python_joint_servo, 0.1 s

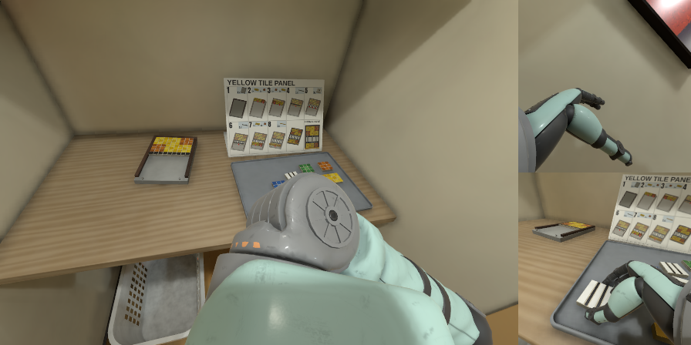R joints -59 3 44 126 87 -43 29, 80 -506 856, 58 24 -78, 38 -93 -1, 31, tips 13 9 105, 13 70 105, 6 37 62. L joints -31 20 -2 130 34 19 58, 346 286 990, 79 -59 17, -55 -80 -25, 81, tips 13 10 103, 18 -89 104, 3 -89 105. Torso joints 267. Base. Head -78 41. Camera 58 -82 1402, 9 -74 -67, -97 -21 10
right.servo_j([-1.033, 0.060, 0.775, 2.196, 1.516, -0.743, 0.503])
right.gripper.move(0.031)
right.move_thumb(0.013, 0.009, 0.105)
right.move_index(0.013, 0.070, 0.105)
right.move_middle(0.006, 0.037, 0.062)
left.servo_j([-0.544, 0.354, -0.035, 2.261, 0.597, 0.336, 1.005])
left.gripper.move(0.081)
left.move_thumb(0.013, 0.010, 0.103)
left.move_index(0.018, -0.089, 0.104)
left.move_middle(0.003, -0.089, 0.105)
torso.move(0.267)
base.move(0.000, 0.000, 0.000)
head.move(-1.360, 0.715)

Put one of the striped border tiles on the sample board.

right.gripper.move(0.015)
right.move_thumb(0.013, 0.019, 0.104)
right.move_index(0.014, 0.058, 0.105)
right.move_middle(0.006, 0.037, 0.060)
head.move(-1.359, 0.716)
